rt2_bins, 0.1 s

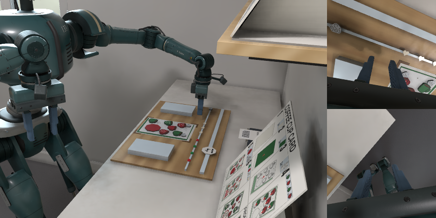R 350 -240 220, -1 0 -100, -34 -94 1, 45. L 448 465 53, 0 0 -100, 38 -93 0, 33. Base. Camera 952 -687 588, -47 79 -39, 85 52 3

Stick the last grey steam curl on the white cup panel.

0 128 128 128 128 128 128 151 129 145 127 128 128 125 179 128 128 128
